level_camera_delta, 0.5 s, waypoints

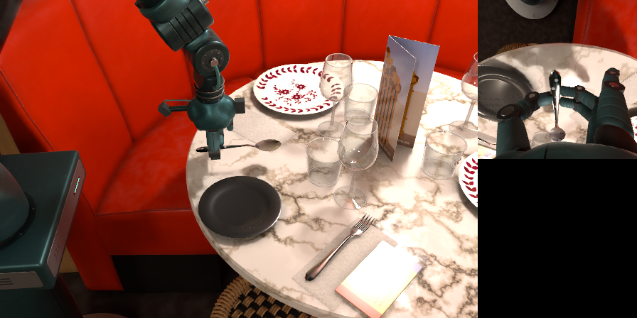R -85 684 792, 0 100 3, -5 -3 100, 9, tips 0 -17 128, 35 84 143, 12 10 130, -12 10 130, -35 78 145. Camera 737, -3 67 74, 100 5 0

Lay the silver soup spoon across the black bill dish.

R502498385510501500491t500513492i500505496m500489493r500489493l500500500
